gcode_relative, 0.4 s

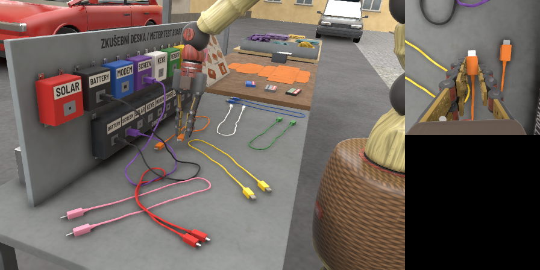R 627 -80 58, 4 22 -97, 98 -19 0, 17. Base. Camera 539 814 435, 3 -92 -39, -99 -7 8

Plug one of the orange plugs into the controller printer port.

G91 G1 X-34.9 Y-85.2 Z19.6 A0.2 B0.2 C-10.1 S13.7
